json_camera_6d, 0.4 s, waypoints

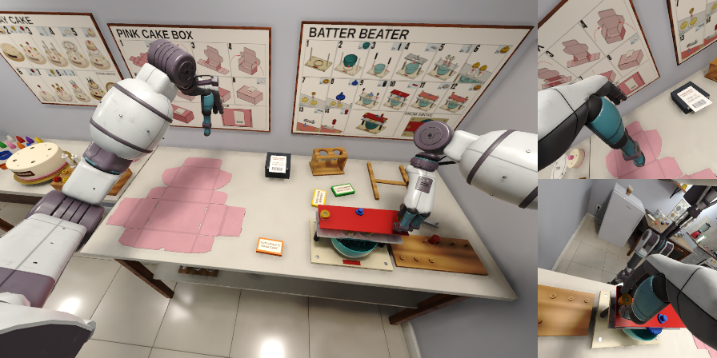R 414 125 646, -1 68 74, -43 66 -61, 26, tips 21 34 153, 34 78 155, 9 82 155. L -199 -213 746, 0 68 73, -12 73 -68, 119, tips 21 13 152, 30 -130 154, 6 -130 154. Base. Camera 749, 0 -68 -73
{"right": {"position": [0.414, 0.125, 0.646], "rotation": [0.902, 0.324, -0.286, -0.432, 0.662, -0.612], "gripper": 0.026, "thumb": [0.021, 0.034, 0.153], "index": [0.034, 0.078, 0.155], "middle": [0.009, 0.082, 0.155]}, "left": {"position": [-0.199, -0.213, 0.746], "rotation": [0.993, 0.087, -0.081, -0.119, 0.725, -0.678], "gripper": 0.119, "thumb": [0.021, 0.013, 0.152], "index": [0.030, -0.130, 0.154], "middle": [0.006, -0.130, 0.154]}, "base": [0.000, 0.000, 0.000]}

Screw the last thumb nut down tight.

{"right": {"position": [0.414, 0.125, 0.646], "rotation": [0.885, 0.340, -0.319, -0.466, 0.652, -0.598], "gripper": 0.006, "thumb": [0.023, 0.058, 0.146], "index": [0.032, 0.068, 0.151], "middle": [0.008, 0.072, 0.151]}, "left": {"position": [-0.198, -0.212, 0.747], "rotation": [0.993, 0.088, -0.081, -0.119, 0.725, -0.679], "gripper": 0.119, "thumb": [0.021, 0.013, 0.152], "index": [0.030, -0.130, 0.154], "middle": [0.006, -0.130, 0.154]}, "base": [0.000, 0.000, 0.000]}
